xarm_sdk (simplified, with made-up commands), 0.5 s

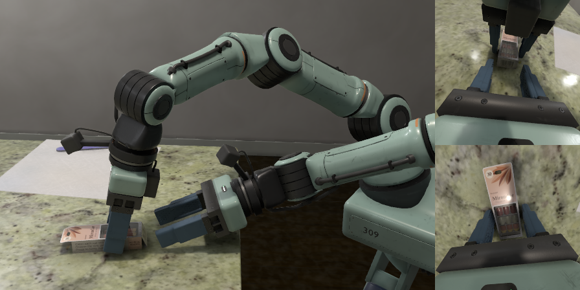R 541 -332 18, 18 -16 -97, -65 -76 0, 54. L 482 -282 25, 71 -61 -34, -65 -76 0, 52. Camera 907 182 429, -70 -60 -39, -65 76 2
right.set_servo_cartesian([540.6, -332.3, 17.9, 180.0, -13.8, -40.7])
right.set_gripper_position(488)
left.set_servo_cartesian([482.5, -282.2, 25.2, 179.9, -70.2, -40.6])
left.set_gripper_position(470)

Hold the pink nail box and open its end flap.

right.set_servo_cartesian([540.9, -332.3, 16.7, 180.0, -13.8, -40.7])
right.set_gripper_position(443)
left.set_servo_cartesian([484.2, -283.6, 23.8, 180.0, -70.5, -40.4])
